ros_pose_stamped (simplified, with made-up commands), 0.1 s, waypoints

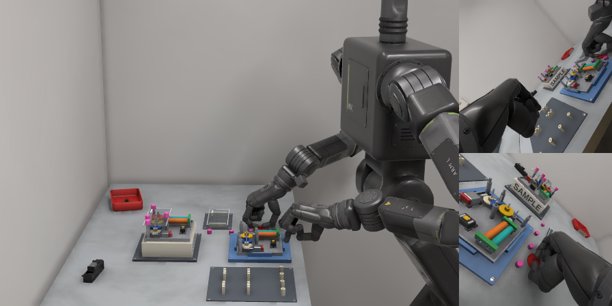R 255 -229 2, 7 0 -100, 100 -5 7, 0, tips 18 35 105, 19 56 107, 6 43 71, -10 40 63, -21 40 57. L 249 100 107, 52 -25 -82, -64 53 -56, 0, tips 21 -44 80, 17 -48 125, 6 -44 74, -10 -40 66, -22 -39 59. Base. Camera 614 1689 762, -14 -95 -27, -99 14 0
right_pose: {position: {x: 0.2546, y: -0.2285, z: 0.0018}, orientation: {x: 0.723, y: 0.690, z: 0.026, w: 0.024}}
right_gripper: {position: 0.0000}
right_thumb: {thumb_x: 0.0179, thumb_y: 0.0348, thumb_z: 0.1054}
right_index: {index_x: 0.0189, index_y: 0.0561, index_z: 0.1073}
right_middle: {middle_x: 0.0065, middle_y: 0.0434, middle_z: 0.0714}
right_ring: {ring_x: -0.0101, ring_y: 0.0401, ring_z: 0.0634}
right_little: {little_x: -0.0211, little_y: 0.0396, little_z: 0.0570}
left_pose: {position: {x: 0.2491, y: 0.1000, z: 0.1065}, orientation: {x: -0.423, y: 0.854, z: -0.237, w: 0.186}}
left_gripper: {position: 0.0000}
left_thumb: {thumb_x: 0.0210, thumb_y: -0.0440, thumb_z: 0.0804}
left_index: {index_x: 0.0171, index_y: -0.0482, index_z: 0.1246}
left_middle: {middle_x: 0.0058, middle_y: -0.0438, middle_z: 0.0741}
left_ring: {ring_x: -0.0100, ring_y: -0.0400, ring_z: 0.0657}
left_little: {little_x: -0.0222, little_y: -0.0385, little_z: 0.0594}
base: {forward: 0.0000, left: 0.0000, turn_left: 0.000}

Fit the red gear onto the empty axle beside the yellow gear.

right_pose: {position: {x: 0.2545, y: -0.2282, z: 0.0223}, orientation: {x: 0.722, y: 0.691, z: 0.025, w: 0.025}}
right_thumb: {thumb_x: 0.0186, thumb_y: 0.0405, thumb_z: 0.1030}
right_index: {index_x: 0.0196, index_y: 0.0518, index_z: 0.1050}
right_middle: {middle_x: 0.0065, middle_y: 0.0434, middle_z: 0.0665}
right_ring: {ring_x: -0.0101, ring_y: 0.0401, ring_z: 0.0599}
right_little: {little_x: -0.0204, little_y: 0.0395, little_z: 0.0543}
left_pose: {position: {x: 0.2490, y: 0.1005, z: 0.1065}, orientation: {x: -0.426, y: 0.854, z: -0.236, w: 0.186}}
left_thumb: {thumb_x: 0.0212, thumb_y: -0.0443, thumb_z: 0.0797}
left_index: {index_x: 0.0167, index_y: -0.0482, index_z: 0.1250}
left_middle: {middle_x: 0.0058, middle_y: -0.0438, middle_z: 0.0740}
left_ring: {ring_x: -0.0101, ring_y: -0.0401, ring_z: 0.0658}
left_little: {little_x: -0.0221, little_y: -0.0385, little_z: 0.0594}
base: {forward: -0.0003, left: -0.0001, turn_left: 0.000}
